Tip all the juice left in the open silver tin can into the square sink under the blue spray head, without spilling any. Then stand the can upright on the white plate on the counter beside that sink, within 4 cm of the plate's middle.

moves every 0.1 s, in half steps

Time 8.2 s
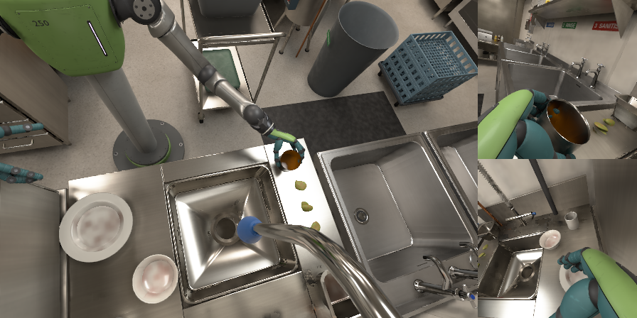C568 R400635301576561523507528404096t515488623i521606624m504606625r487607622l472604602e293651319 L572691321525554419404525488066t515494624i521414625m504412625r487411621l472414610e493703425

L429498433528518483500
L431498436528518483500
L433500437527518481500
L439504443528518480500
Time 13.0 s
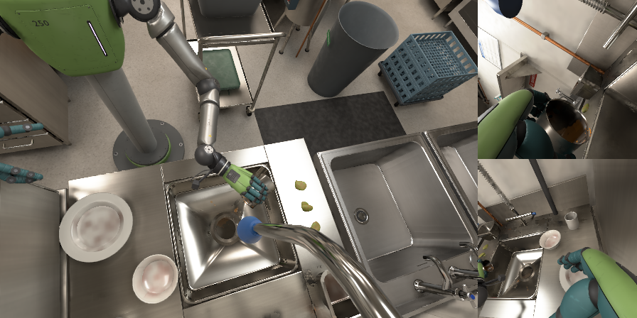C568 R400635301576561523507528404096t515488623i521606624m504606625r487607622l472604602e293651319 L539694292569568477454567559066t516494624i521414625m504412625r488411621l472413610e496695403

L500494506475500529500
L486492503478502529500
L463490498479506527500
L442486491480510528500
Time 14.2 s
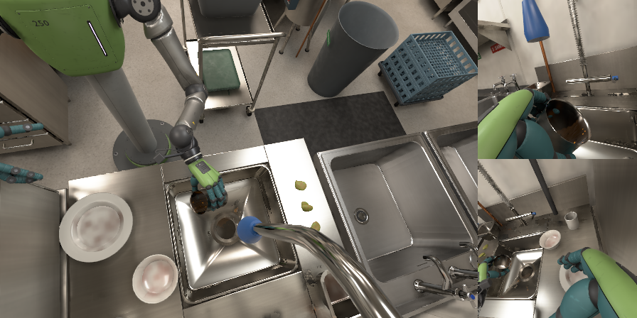C568 R400635301576561523507528404096t515488623i521606624m504606625r487607622l472604602e293651319 L497685284508577436427548548066t516494624i521414625m504412625r488411621l472413610e482704401

L402492477485516530500
L404498478488516530500
L402506480490514527500e459514488
L402512480492514526500e482504490
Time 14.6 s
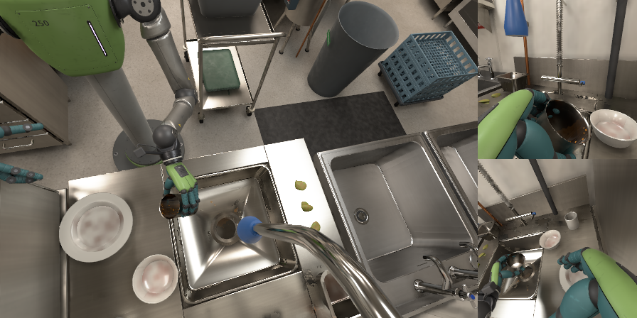C568 R400635301576561523507528404096t515488623i521606624m504606625r487607622l472604602e293651319 L471683278481568429423535553066t516494624i521414625m504412625r488411621l472413610e472708397

L401514478495514526500e496498490
L401516478496514527500e496496487
L398518478495514528500e500494486
L398518478493514527500e504490484
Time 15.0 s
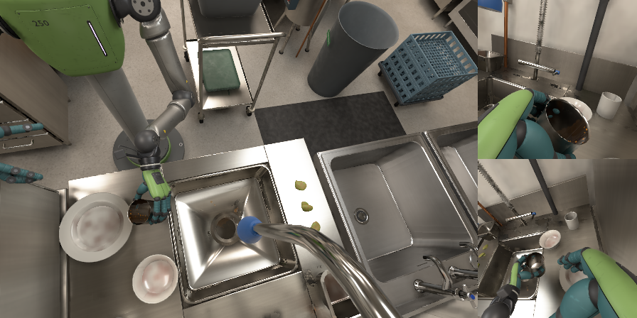C568 R400635301576561523507528404096t515488623i521606624m504606625r487607622l472604602e293651319 L451686274463560429423523560066t516494624i521414625m504412625r488411621l472413610e471707394

L401518478495514526500e501490482
L399520480496514527500e501486476
L401518478495514526500e490490476
L402520480495514526500e466502481
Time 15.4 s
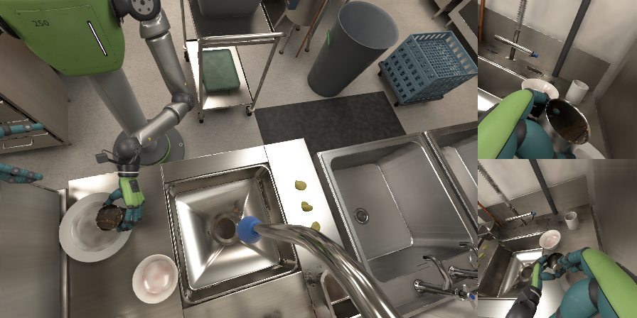C568 R400635301576561523507528404096t515488623i521606624m504606625r487607622l472604602e293651319 L428690270445548432426511567066t516494624i521414625m504412625r488411621l472413610e469705390

L414516482496512524500e452510486
L426514487497510520500e453510491
L449510489497506514500e467506493
L467508493497504509500e479504496
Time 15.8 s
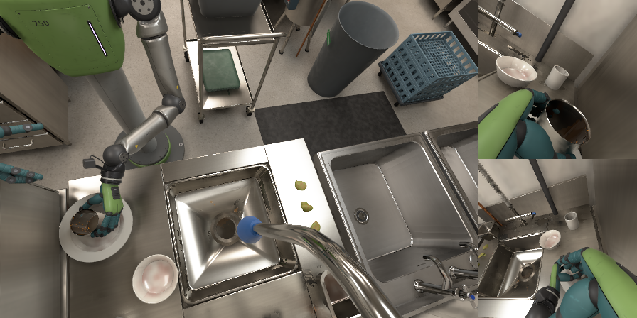C568 R400635301576561523507528404096t515488623i521606624m504606625r487607622l472604602e293651319 L409693266433536436431501573066t516494624i521414625m504412625r488411621l472413610e460706387

L484504496
hold
hold
hold
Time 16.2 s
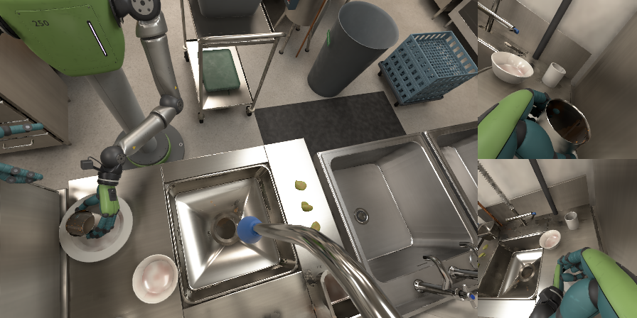C568 R400635301576561523507528404096t515488623i521606624m504606625r487607622l472604602e293651319 L406693265431534436432500573066t516494624i521414625m504412625r488411621l472413610e459707387

L499506501
L497514500
L496522499
L497528497
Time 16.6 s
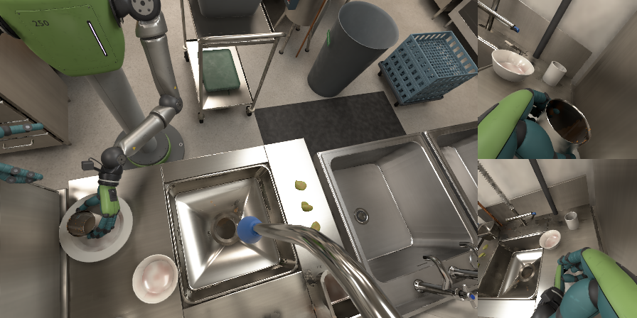C568 R400635301576561523507528404096t515488623i521606624m504606625r487607622l472604602e293651319 L406696265431534436432500573066t516494624i521414625m504412625r488411621l472413610e458707388

L499528499
L500524500
L499516501
hold
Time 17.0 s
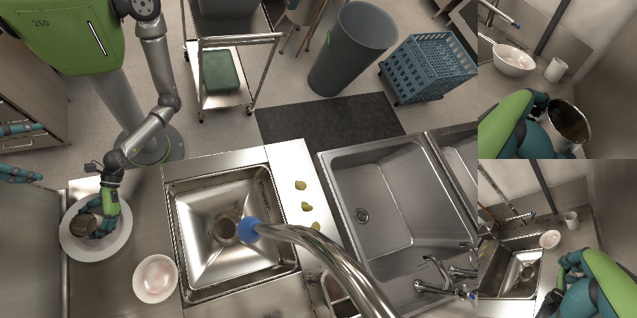C568 R400635301576561523507528404096t515488623i521606624m504606625r487607622l472604602e293651319 L405700265431533436432501573066t516494624i521414625m504412625r488411621l472413610e456708389

L501510501
hold
Lt498478498i500512500l500499500
hold
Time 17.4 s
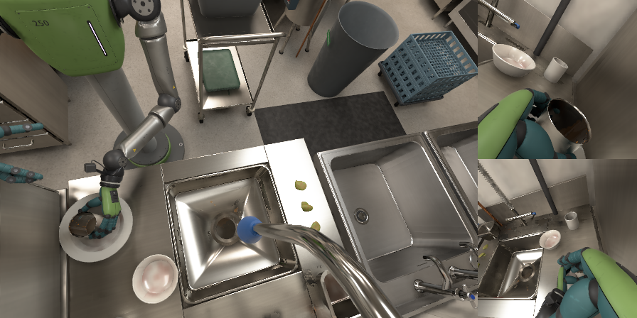C568 R400635301576561523507527404096t515488623i521606624m504606625r487607622l472604602e293651319 L405700265431534436432501573066t516494624i522414625m504412625r488411621l472413610e456709389

L503508500t498483499i499509500m500506499r500503500
Lt499494500i499503500m500502500r500501500l500501500
L503506500t500501500i499500500m500499500r500499500
L503504500t500501500i500499500l500499500
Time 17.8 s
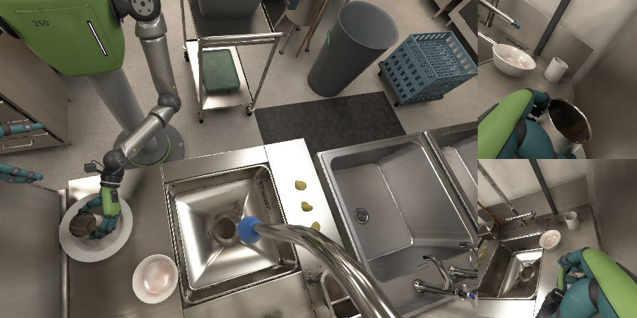C568 R400635301576561523507528404096t515488623i521606624m504606625r487607622l472604602e293651319 L405701265431534436432501573068t517496624i522413625m504411625r488410621l472413610e456709389

L503502500t500501500i500498500m500498500r500498500l500498499
L500498500t500501500i500497500m500497500r500497500l500497499
L500496500t499505500i500493500m500494500r500494500l500494498
L500494500t499510500i500490500m500490500r500491500l500491497
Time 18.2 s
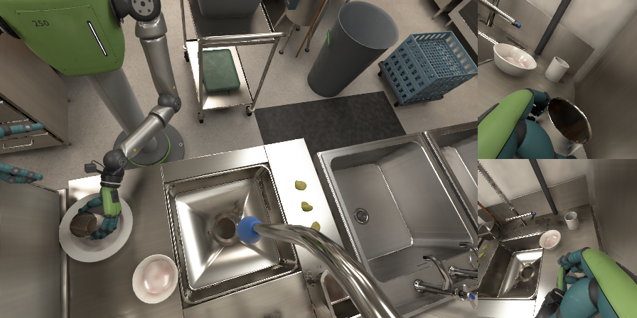C568 R400635301576561523507528404096t515488623i521606624m504606625r487607622l472604602e293651319 L405701265431534436432500573075t516498624i522409625m504407625r488406621l472409608e456708389

L501494501t499513499i500486499m500486500r500490500l500488495
L506494506t500511499
L511494511t500506499i499494499r499494500l500493496
L523488520
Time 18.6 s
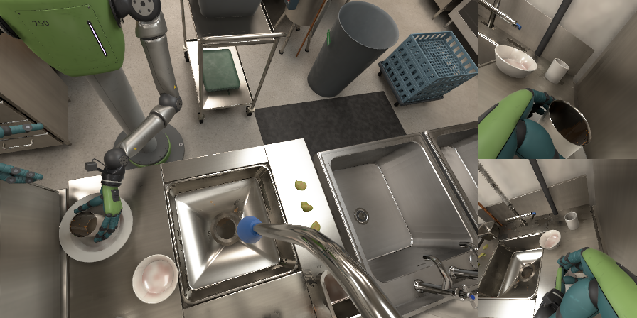C568 R400635301576561523507528404096t515488623i521606624m504606625r487607622l472604602e293651319 L407699266431534436432500573096t516512623i521394624m504394625r488396621l472399604e457709390

L533482529e543500519
L541474538r500499500
L547464543
L550454546
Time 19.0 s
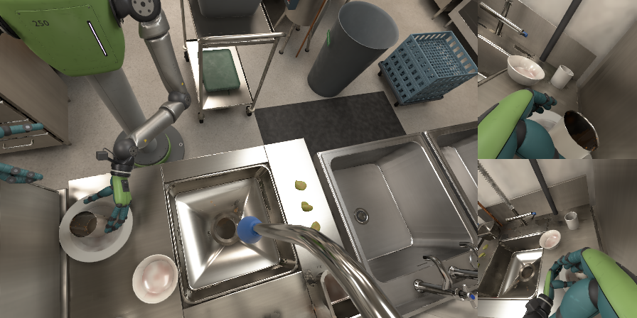C568 R400635301576561523507528404096t515488623i521606624m504606625r487607622l472604602e293651319 L415694274431534436432500573096t516512623i521394624m504393625r487393621l473398603e467709395

L551444548
L547442543e560482519
L541448538
L531460528
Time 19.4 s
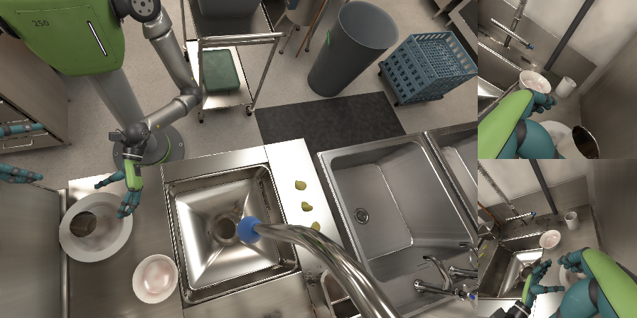C568 R400635301576561523507528404096t515488623i521606624m504606625r487607622l472604602e293651319 L426682284431534436432500573096t516512623i521394624m504393625r487393621l473398603e479705400

L517476517
L507488507
hold
hold
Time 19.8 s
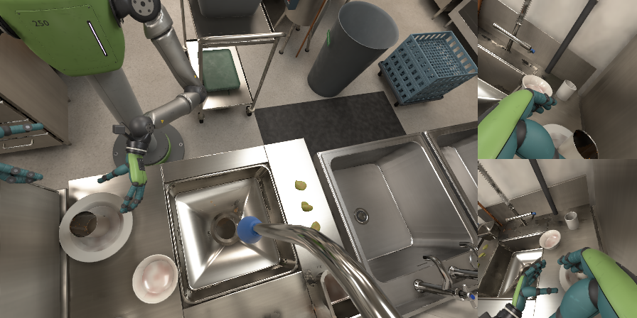C568 R400635301576561523507528404096t515488623i521606624m504606625r487607622l472604602e293651319 L428679286431534436432500573096t516512623i521394624m504393625r487393621l473398603e482704401

hold
hold
hold
hold
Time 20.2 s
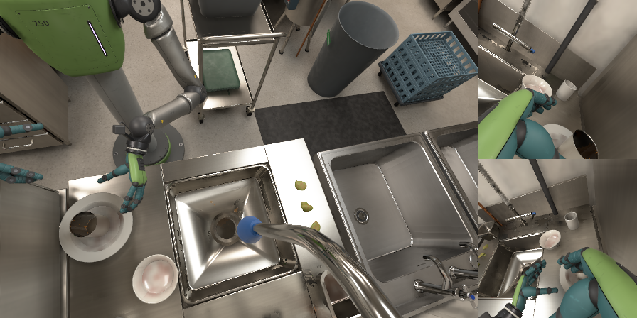C568 R400635301576561523507528404096t515488623i521606624m504606625r487607622l472604602e293651319 L428679286431534436432500573096t516512623i521394624m504393625r487393621l473398603e482704401

hold
hold
hold
hold
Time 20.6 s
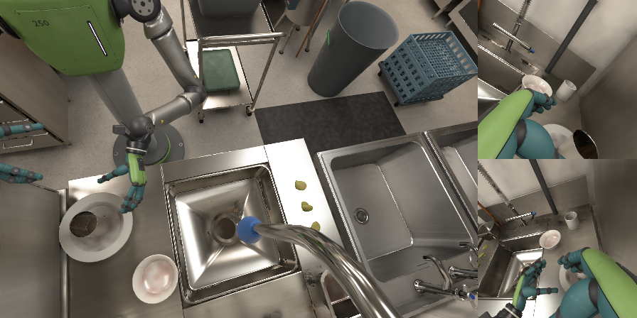C568 R400635301576561523507528404096t515488623i521606624m504606625r487607622l472604602e293651319 L428679286431534436432500573096t516512623i521394624m504393625r487393621l473398603e482704401

hold
hold
hold
hold
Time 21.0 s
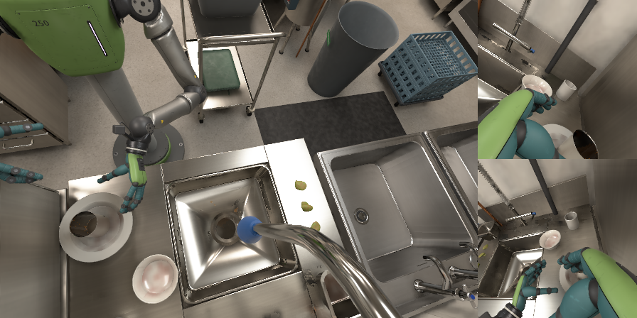C568 R400635301576561523507528404096t515488623i521606624m504606625r487607622l472604602e293651319 L428679286431534436432500573096t516512623i521394624m504393625r487393621l473398603e482704401

done
